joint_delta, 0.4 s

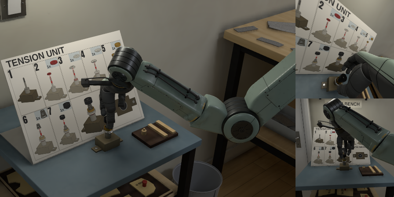R joints -83 32 89 -39 -110 65, 271 577 101, 0 0 -100, 100 2 0, 49, tips 19 23 148, 32 91 150, 8 90 150, -13 50 76. Torso joints 648. Base. Camera -924 693 850, 86 -16 -49, -14 -99 8

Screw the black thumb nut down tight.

R502500555502493436512t501494500i499505500m500506500r500499504 B500500500
